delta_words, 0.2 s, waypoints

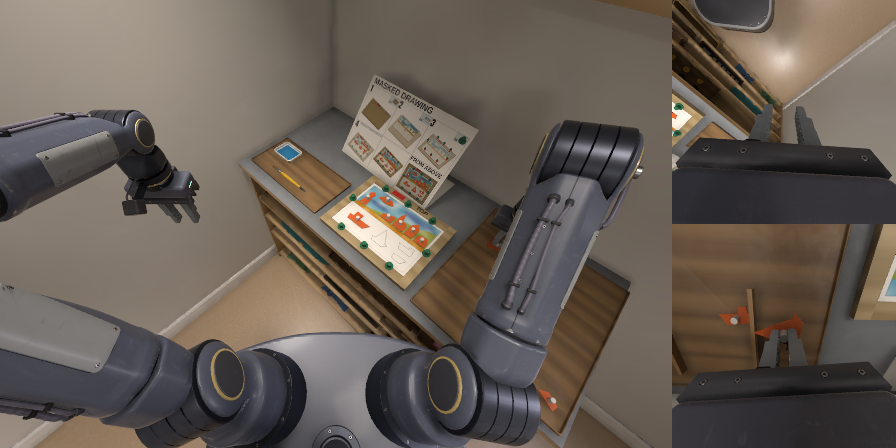R 481 693 401, 0 100 0, -78 0 63, 11. L -336 495 353, -1 100 0, -100 -1 0, 30. Base. Head 0 56. Camera 767, 0 83 56, 100 0 0

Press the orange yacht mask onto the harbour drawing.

R left 100 down 1 away 13 ccw 30 close 11 L right 0 tipaway 0 B500500501 E504499
